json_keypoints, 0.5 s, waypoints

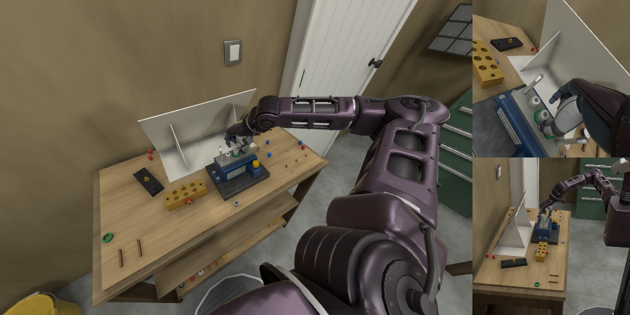R 463 -256 155, 2 1 -100, 94 33 2, 24, tips 13 14 104, 13 65 105, 5 37 61, -8 35 52, -18 34 48. Base. Head -32 47. Camera 118 -46 540, 58 -36 -73, -53 -85 0
{"arm": {"points": [460.7, -257.0, 274.8, 442.4, -262.9, 154.4, 483.8, -248.4, 155.4], "thumb": [12.8, 14.5, 104.1], "index": [13.1, 64.9, 105.1], "middle": [5.3, 37.0, 60.6], "ring": [-8.4, 35.0, 51.8], "little": [-18.4, 33.9, 47.6]}, "base": [0.0, 0.0, 0.000], "head": [-0.558, 0.819]}

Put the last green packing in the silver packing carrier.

{"arm": {"points": [460.7, -171.6, 355.6, 440.7, -177.6, 235.3, 482.9, -163.4, 235.8], "thumb": [12.9, 14.1, 104.1], "index": [13.1, 65.2, 105.1], "middle": [5.4, 36.1, 62.1], "ring": [-8.4, 34.9, 54.9], "little": [-18.5, 33.7, 49.1]}, "base": [-0.2, -0.2, -0.001]}
